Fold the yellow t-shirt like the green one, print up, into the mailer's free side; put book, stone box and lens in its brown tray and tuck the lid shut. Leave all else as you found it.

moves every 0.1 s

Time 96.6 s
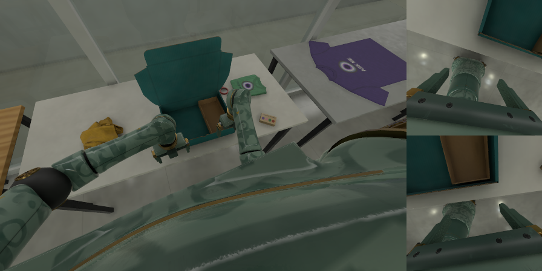C562 R533663341499600500592501540110e543613270 L472657308500600500592500539110e417587261 E476561

hold
L488499494
L470497485
L459496479
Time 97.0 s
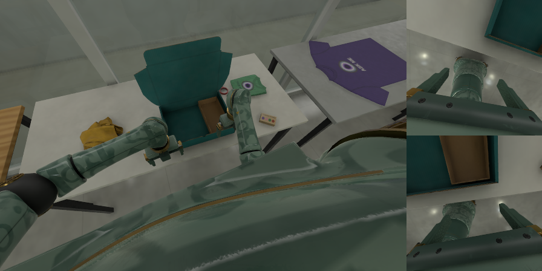C562 R533663341499600499592501540110e543613270 L463656304500600500592500539110e411587258 E476561

L456496477
R500499499 L456496477
L457496478
L457496479
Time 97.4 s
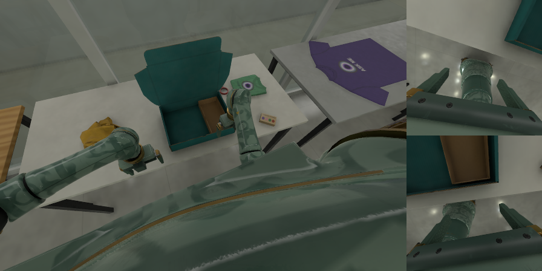C562 R533663341499600499592501540110e543613270 L444654294500600501592500539110e394583246 E476561

L456496478
L457496478
L457496478
L457496478
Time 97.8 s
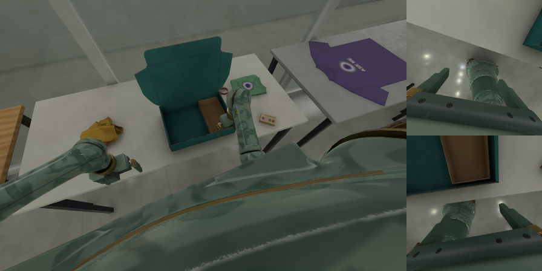C562 R533663341499600499592501540110e543613270 L427653286500600500592500539110e382577231 E476561

L457496478
L457496478500499501500
L456496478
L457496478
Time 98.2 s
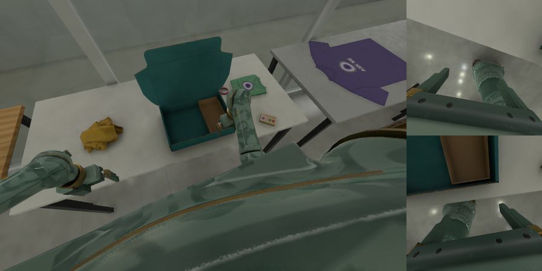C562 R533663341499600499592501540110e543613270 L405651275500600500592500540110e374569216 E476561

L457496478
L468497484
L486499493
hold
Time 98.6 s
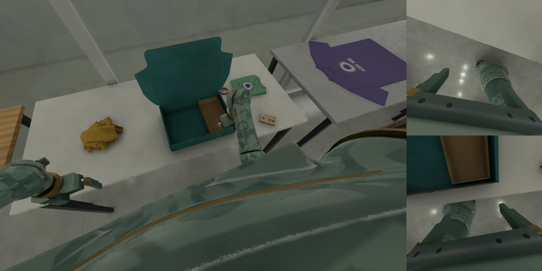C562 R533663341499600500592501540110e543613270 L394650270500600500592500540110e372564208 E476561

hold
hold
hold
hold
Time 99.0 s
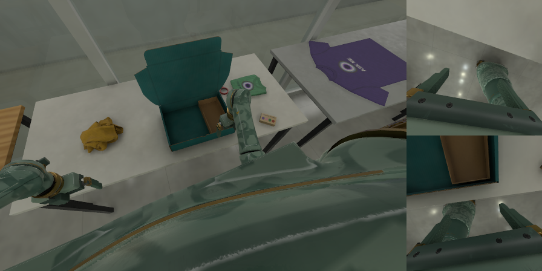C562 R533663341499600500592501540110e543613270 L394650270500600500592500540110e372564208 E476561

Re510501502
Re519502504
Re517502503
hold
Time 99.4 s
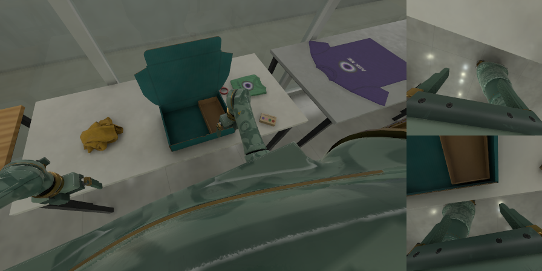C562 R533663341500600500592501540110e548613271 L394650270500600500592500540110e371564208 E476561

hold
hold
B501503500
B504509499
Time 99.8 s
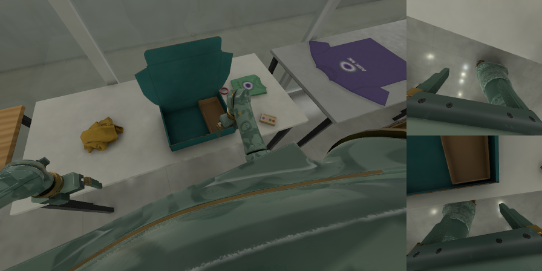C562 R533663341499600500592501540110e549613271 L394650270499600500592500540110e371564208 E476561

B508518497
B513527496
B516534495
B519541494
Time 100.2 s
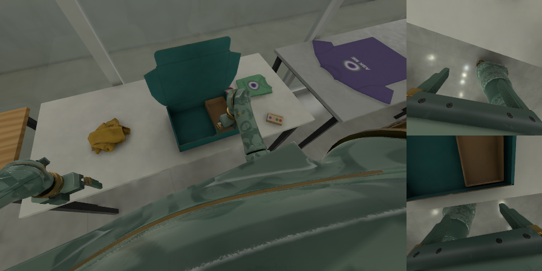C562 R533663341499600499592501540110e551613271 L394650270500600500592500540110e374564207 E476561

B522547493
B524552492
B526556492
B528559492
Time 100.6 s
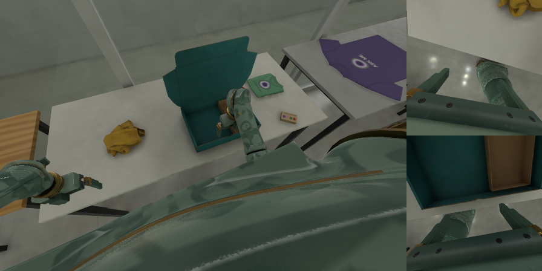C562 R533663341499600500592501540110e552613271 L394650270500600500592500540110e375564207 E476561

B528561491
B528561491
B528561491
B527559492
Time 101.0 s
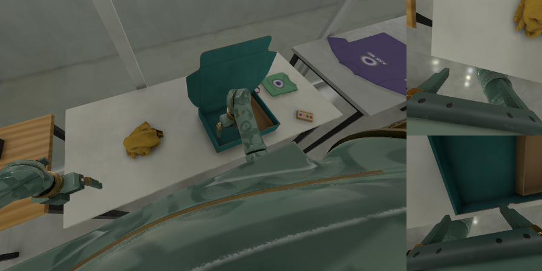C562 R533663341499600500592501540110e549613271 L394650270500600500592500540110e372564208 E476561

B526555492
B524550493
B521546493
B518540494
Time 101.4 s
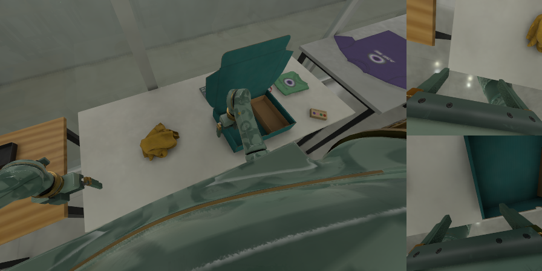C562 R533663341499600499592501540110e552613271 L395650270500600500592500540110e374564207 E476561

B515532495
B511524497
B508516498
B504508499
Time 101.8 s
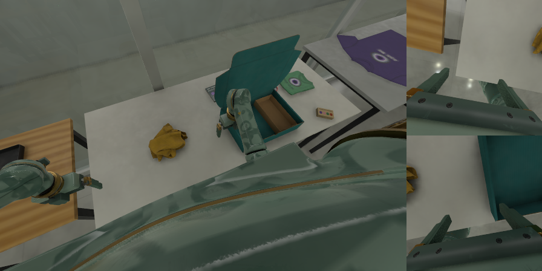C562 R533663341499600500592501540110e550613271 L395650270500600500592500540110e373564208 E476561

R502500500
hold
hold
hold
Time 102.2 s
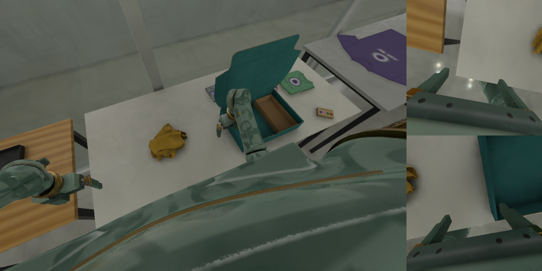C562 R533663341499600500592501540110e549613271 L394650270500600500592500540110e371564208 E476561

hold
E504499
E524496
E553492
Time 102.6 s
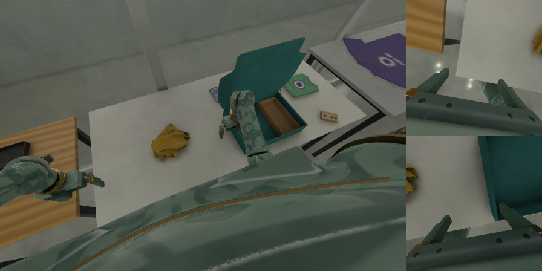C562 R539663339499600500594501535110e551613268 L397650275500600500594500535110e370564215 E479561

E578488
E584487
E566489
hold
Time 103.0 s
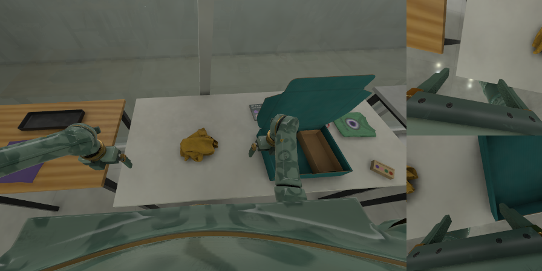C559 R571664321499600500600501503110e560614250 L416651305500600500600500503110e372565256 E498558

hold
hold
hold
hold
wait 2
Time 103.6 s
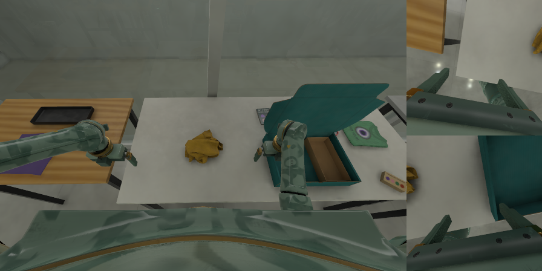C558 R574665318499600500600501500110e561615248 L419652308500600500600500500110e373565260 E500557

R491487507500492500500 L504489500500503500500
R482475514500485500500 L507479501500505500500
R479471516500482500500 L508475502500506500500
R479471516500482500500e517494519 L509476502500506500500
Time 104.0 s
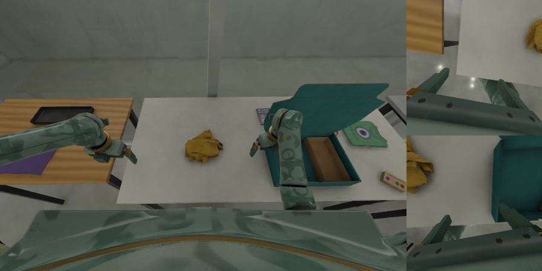C558 R567654324499600500598501522110e564614252 L422643309500600501600500492110e373563261 E500557

R480470516500482500500e519492522 L509476502500506500500
R480471516500482500500e517490524 L509476501499506500500
R479471516500482500500 L509476501499506500500
R479470516500482500500 L509476502500507500500
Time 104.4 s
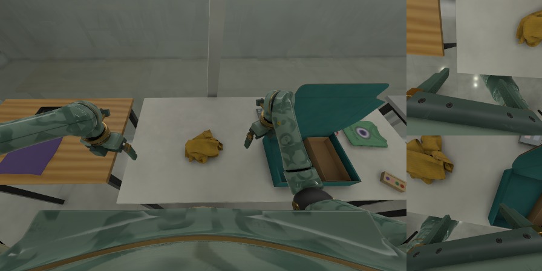C558 R558641331500600500588500548110e572609262 L426632309500600500599500483110e372559263 E500557

R479470516500482501500 L509476502500507500500
R479471516499483501500 L509476501500506500500
R480471516500483500500 L509476501500506500500
R480470516500482500500 L508476502500506500500
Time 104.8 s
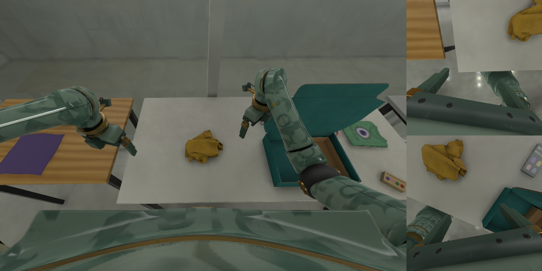C558 R548628339501600500571499570110e576601276 L429621310500600501596501473110e372556265 E500557

R479471516500482501500 L508476502499506499500
R480473515500484501500 L508478501499505500500
R488483509500490500500 L505486500500503500500
R496494503
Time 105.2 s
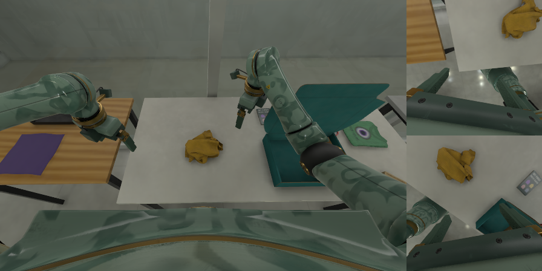C558 R542619344501600500557500582110e576592286 L432614311500600500594500467110e373554267 E500557

R500499500
hold
hold
hold
R500501499 L500501500
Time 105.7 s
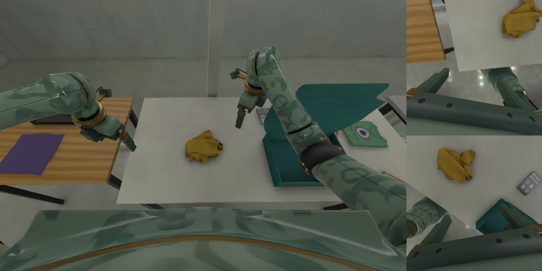C558 R542619344500600500557500582110e575592286 L432614311500600500594500467110e373554267 E500557

R500504499e501505500 L501504500e500504501
R500509500e502510501 L501509499e500509502
R500515500e502515501 L500515500e500515501
R500519500e501519500 L500519500e500519501
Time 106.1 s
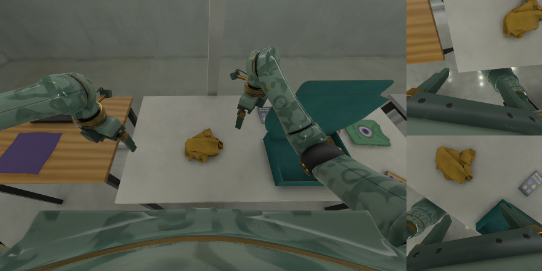C558 R542620343500600500557500582110e576592286 L432614310500600500594500467110e373553267 E500557

R500523500e500523499 L500523499e500521501
R500525500e499524499 L500525499e500522501
R500523500e501522500 L500523500e500521501
R500520500e502520501 L500520500e500520501
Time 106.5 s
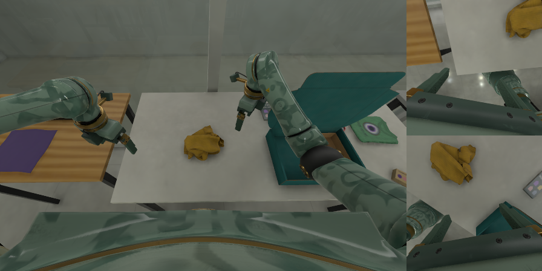C558 R542621342500600500557500582110e576593284 L432616309500600500594500467110e373553267 E500557

R500519499e502520501 L500519500e499520501
R500518499e503520502 L500518499e499519502
R500519500e504520503 L500519499e499520502
R501521500e504521502 L500521500e499521502
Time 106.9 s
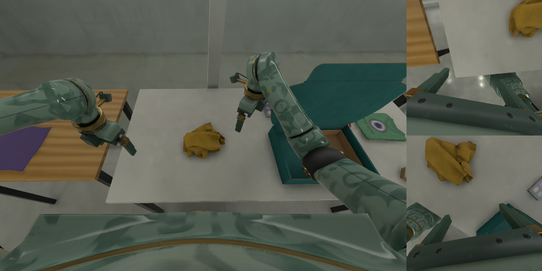C558 R542621341500600500557500582110e577592284 L432616308500600500594500467110e373553266 E500557

R501521500e503522501 L500521500e500521502
R500521499e502521502 L500521499e500521502
R500519499e503520503 L500519499e499521502
R500519500e504520503 L500519500499500500500e499521502
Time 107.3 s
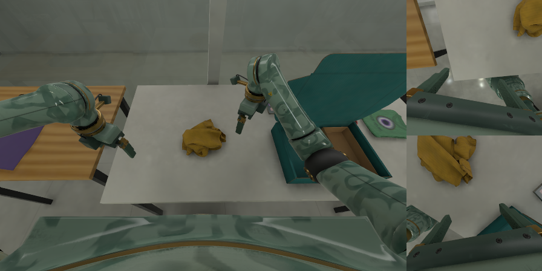C558 R542621339500600500557500582110e578593283 L432616306500600500594500467110e372553264 E500557

R500520500e504520503 L500520500e499520503
R500520500e504520503 L501520500e499520502
R500519500e504520503 L501519499e499520502
R500519500e504520503 L500519499e499520501
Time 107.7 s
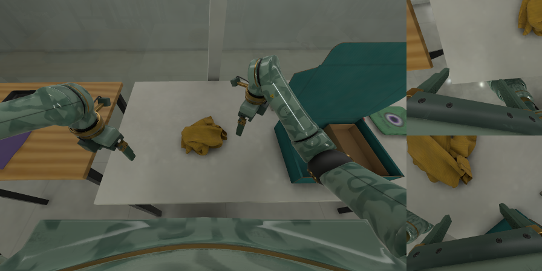C558 R542621337500600500557500582110e580593282 L432616303500600499594500467110e372553263 E500557

R500519499e504520503 L499519500e498520501
R500519499e505520503 L500519500e498519502
R500519500e505520504 L500519500e498519502
R500517500e506519505 L500517500e498520502
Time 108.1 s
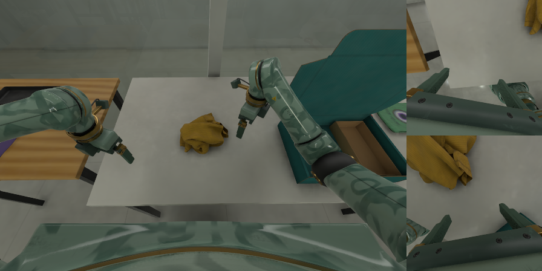C558 R542621334500600500557500582110e582593280 L432615301500600499594500467110e371553261 E500557

R500513499e508516507 L500513500e498518502
R500508500e506510505 L500508499501500500500e498512501
hold
hold
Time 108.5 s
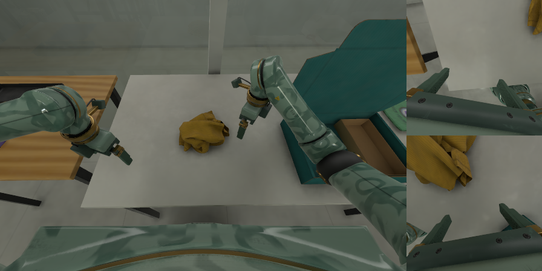C558 R542618332500600500557500582110e584592281 L432613299500600500595500467110e370553259 E500557

R500500499
hold
hold
R496506501502494505486
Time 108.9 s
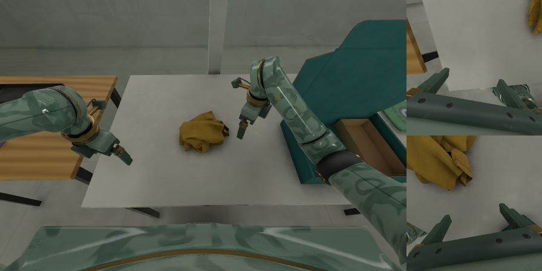C558 R542619332499600500556500583110e584592281 L432613299500600500594500467110e370553259 E500557

R491513502503488510471
R489516503504487511500
R490515504504487511486
R490515503504487511500
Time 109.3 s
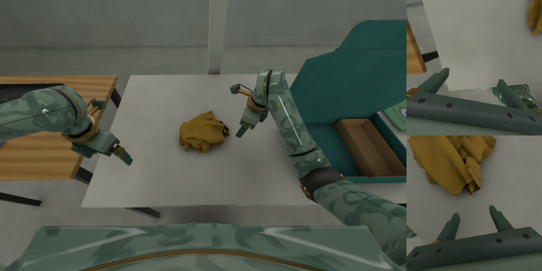C558 R537625334484599503540503592067e576601273 L432614299500600500594500467110e370553260 E500557

R489515503504488510485e477515484
R489514503504488510500e474513485
R489514503505487510486e476510487 L500500500
R490514502504487511500e478507489
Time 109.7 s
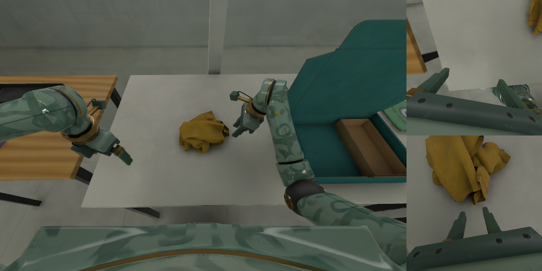C558 R533631335467594505520502598038e566606267 L432613299500600500594500467110e370553260 E500557

R491513501504488510500e480505493
R494508501503493506500e488503496
Re496501499
hold
hold
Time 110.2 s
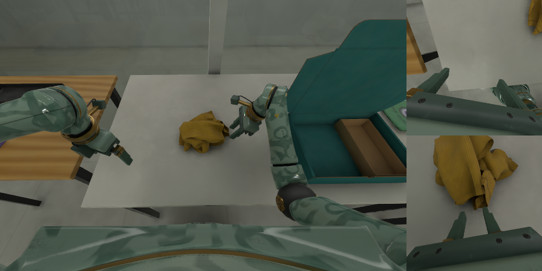C558 R530635336457590504509500600038e561608265 L432613299500600500594500467110e370553260 E500557

hold
R492510501500500499500e483500498
R485519501e469499496
R488514500e477499497
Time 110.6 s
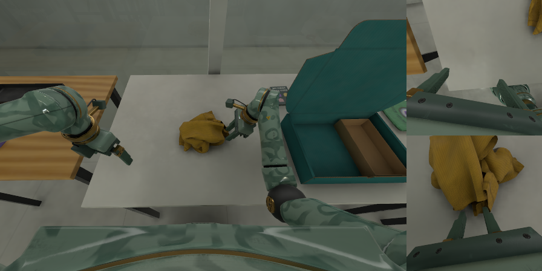C558 R526640336458591504509500600038e554608264 L432614299500600500594500467110e371553260 E500557

R496505500
R501501500500500500500
hold
hold
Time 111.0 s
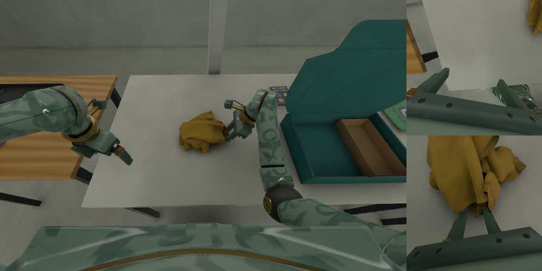C558 R526641336458591504509500600038e552608264 L432614299500600500594500467110e370553260 E500557

hold
R499502500
R499504500
R499505499
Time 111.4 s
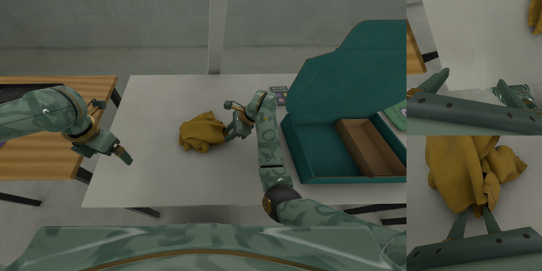C558 R525642336458591504509500600038e551607264 L432614299500600500594500467110e370553260 E500557

R499505499
R499505500
R500499499
hold
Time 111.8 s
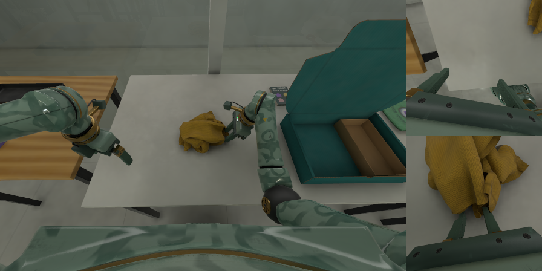C558 R525642336458591504509500600038e551608263 L432614299500600500594500467110e370553260 E500557

hold
hold
R501500500
hold
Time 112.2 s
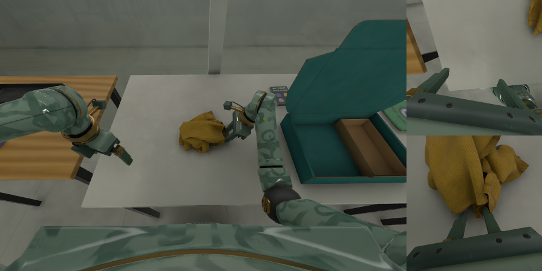C558 R525642336458591504509500600038e551608263 L432614299500600500594500467110e370553260 E500557

R500500500
R500501499
hold
R499501500
R499501500500500500494
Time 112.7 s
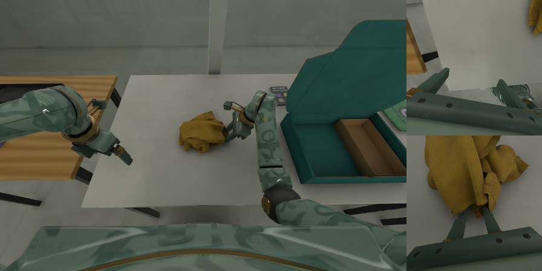C558 R525642336458591504509500600038e551608263 L432614299500600500594500467110e370553260 E500557

hold
hold
R500502499
R500502499499500500493
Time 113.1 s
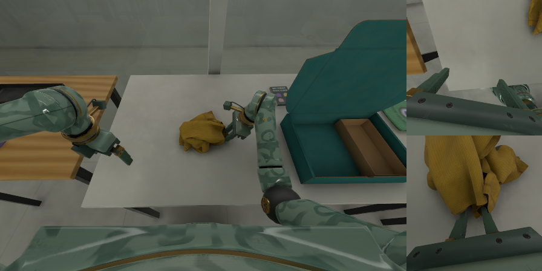C558 R525642336458591504509499600032e551608263 L432614299500600500594500467110e370553260 E500557

hold
R500502499499500500494
hold
R500502499500500499493
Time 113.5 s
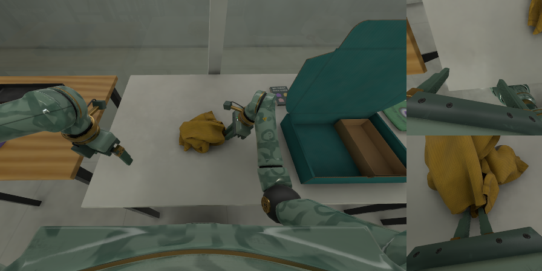C558 R525642336458591504509500600013e551607264 L432614299500600500594500467110e370553260 E500557

hold
R500502499499500500495
hold
hold
R500502499500500500500
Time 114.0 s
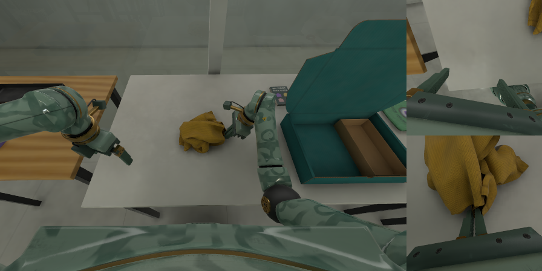C558 R525642336458591504509500600006e551607264 L432614299500600500594500467110e370553260 E500557

R500502499500500500495
hold
hold
R500501499
hold
R500502499
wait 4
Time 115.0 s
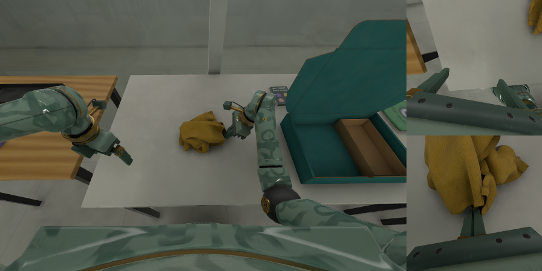C558 R525642336458591504509500600003e551607263 L432614299500600500594500467110e370553260 E500557

R505489500500502500500
R509477501500504500500
R511472501500504500500
R510471501500505501500
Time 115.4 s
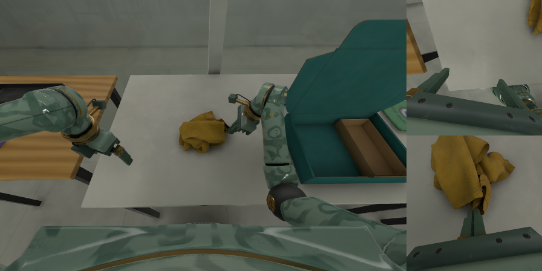C558 R529633337459591506515500599003e554607265 L432614299500600500594500467110e370553260 E500557

R503467501502506503500
R496464500504507504500
R493462500505508505500e502499502
R493461500505508505500
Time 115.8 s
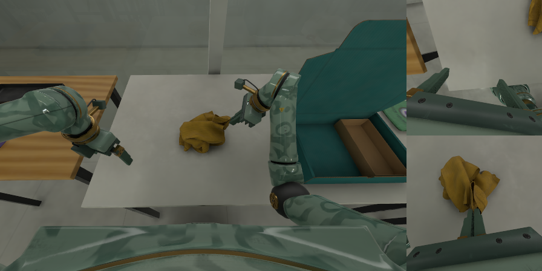C558 R528617337454587517526495596003e557607266 L432614299500600500594500467110e371553260 E500557

R493462500505508505500
R493462500505508506500
R493461500506508506500
R493461500506508505500
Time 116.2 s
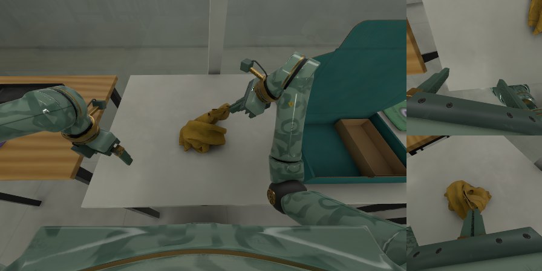C558 R525599337450581530538490592003e555605268 L432614299500600500594500467110e370553260 E500557

R493462500505508505500
R493462500505507506500
R493461501504505506500
R492461502503504506500e502488518
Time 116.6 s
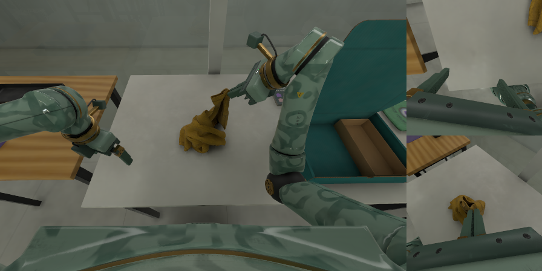C558 R522584337448576539547487587003e554602274 L432614299500600500594500467110e370553260 E500557

R491462502503503507500e500486518
R491462501503503507500e497486517
R491461501503503507500e496484518
R491461502503503507500e497483518
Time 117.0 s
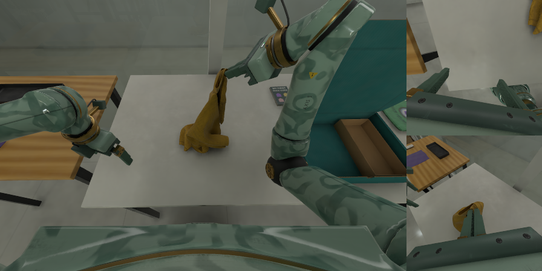C558 R517565338442567546553489584003e553595282 L432614299500600500594500467110e370553260 E500557

R491462502503503507500e497482517
R492462502503503507500e495481516
R492461501503503507500e493480516
R492461501503503507500e492479515
